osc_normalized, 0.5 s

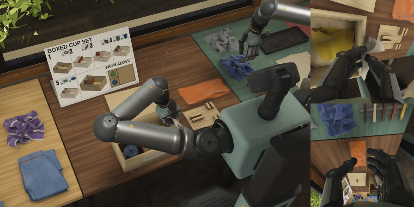R 501 -250 245, 0 14 -99, -100 -1 0, 24, tips 0 -22 145, 23 20 146, 0 20 146, -23 20 147. L 372 194 126, 1 -33 -94, 1 -94 33, 1, tips 0 13 144, 23 2 145, 0 -6 147, -23 0 145. Base. Camera -522 776 1554, 55 -30 -78, -42 -91 5

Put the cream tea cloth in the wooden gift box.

[0.000, 0.002, 0.000, 0.000, 0.000, 0.000, 0.61, 0.000, 0.000, 0.000, 0.000, 0.000, 0.000, 0.000, 0.000, 0.000, 0.000, 0.000, 0.000, -0.004, 0.229, -0.162, -0.020, 0.000, -0.005, 1.00, 0.000, 0.000, 0.000, 0.000, 0.000, 0.000, 0.000, 0.000, 0.000, 0.000, 0.000, 0.000, 0.000, 0.000, 0.000]
